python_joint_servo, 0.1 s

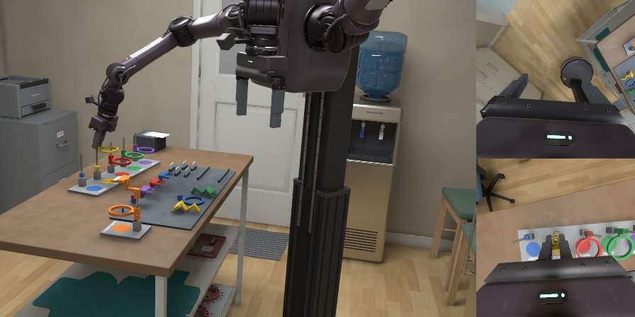R joints 55 76 -88 69 -42 -11 -45, 445 -628 148, 21 -27 -94, -79 -62 0, 13. L joints -17 127 17 112 -71 31 128, 424 374 459, 0 0 -100, 0 -100 0, 110. Torso joints 926. Base. Camera 1001 1205 661, -52 -81 -28, -85 53 5
right.servo_j([0.954, 1.325, -1.538, 1.204, -0.740, -0.188, -0.788])
right.gripper.move(0.013)
left.servo_j([-0.295, 2.225, 0.288, 1.946, -1.246, 0.544, 2.232])
left.gripper.move(0.110)
torso.move(0.926)
base.move(0.000, 0.000, 0.000)

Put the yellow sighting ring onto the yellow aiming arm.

right.servo_j([0.920, 1.284, -1.548, 1.152, -0.697, -0.176, -0.790])
right.gripper.move(0.000)
